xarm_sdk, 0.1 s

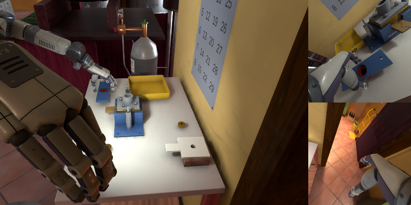R 624 -35 399, 0 0 -100, 100 0 0, 96, tips 15 -12 123, 21 106 124, 4 106 125, -13 107 122, -28 104 102. L 209 616 37, 1 0 -100, -88 -48 -1, 72, tips 15 -4 124, 24 -91 125, 6 -91 125, -10 -41 59, -22 -41 54. Base. Camera 785 -161 598, -30 77 -56, 92 38 3
right.set_servo_cartesian([623.7, -35.1, 398.7, -180.0, 0.0, 90.0])
right.set_gripper_position(850)
right.move_thumb(15.0, -12.0, 123.1)
right.move_index(21.1, 105.6, 124.2)
right.move_middle(4.0, 106.3, 125.3)
right.move_ring(-12.5, 106.7, 121.6)
right.move_little(-28.1, 104.4, 102.2)
left.set_servo_cartesian([209.4, 616.1, 37.0, -179.3, -0.4, -61.6])
left.set_gripper_position(639)
left.move_thumb(14.6, -3.6, 123.8)
left.move_index(23.7, -90.7, 125.3)
left.move_middle(6.5, -90.8, 125.2)
left.move_ring(-9.9, -40.7, 59.1)
left.move_little(-22.1, -40.7, 53.5)
base.move(0.0, 0.0, 0.0)

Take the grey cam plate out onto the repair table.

right.set_servo_cartesian([623.8, -35.2, 398.6, -180.0, 0.0, 90.0])
left.set_servo_cartesian([209.4, 616.1, 46.6, -179.4, -0.4, -61.6])
left.set_gripper_position(598)
left.move_thumb(14.6, -5.3, 124.1)
left.move_index(23.8, -87.7, 125.3)
left.move_middle(6.5, -87.7, 125.2)
left.move_ring(-10.0, -40.9, 60.6)
left.move_little(-21.5, -40.1, 55.4)
base.move(0.1, 0.0, 0.0)
